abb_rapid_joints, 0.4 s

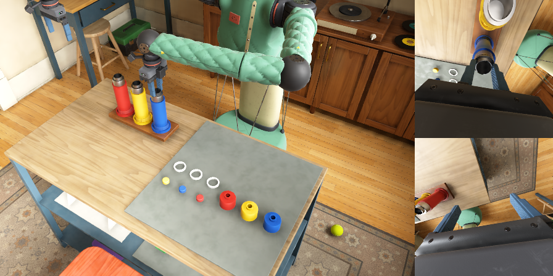R joints 114 61 -101 90 -78 100 -151, 781 -496 327, 0 0 -100, 0 -100 0, 110. L joints 97 27 -88 100 97 -94 -12, 733 -13 219, 0 0 -100, -100 -9 0, 35. Torso joints 558. Base. Camera 1510 827 1080, -56 -43 -71, -60 80 -1
T_ROB_R: MoveAbsJ [114.1,60.8,-101.3,89.8,-78.4,100.2,-151.2], vmax, fine, tool0;
T_ROB_R: g_MoveTo 110.0;
T_ROB_L: MoveAbsJ [96.6,27.2,-87.9,100.3,97.1,-94.0,-11.5], vmax, fine, tool0;
T_ROB_L: g_MoveTo 34.5;
Set_torso [557.7];
Set_base [0.0,0.0,0.0];

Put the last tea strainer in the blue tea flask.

T_ROB_L: MoveAbsJ [96.4,27.2,-88.0,100.3,96.8,-93.8,-11.5], vmax, fine, tool0;
T_ROB_L: g_MoveTo 23.5;
